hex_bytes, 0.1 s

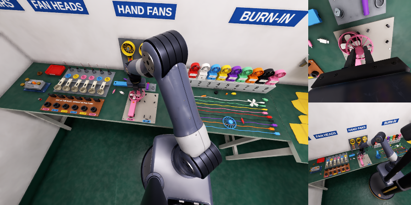R -109 647 454, 0 100 0, 100 0 -4, 26. Base. Camera 743, 0 87 49, 100 0 0

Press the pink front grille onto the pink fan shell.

82D76D83D800800800D12800800800
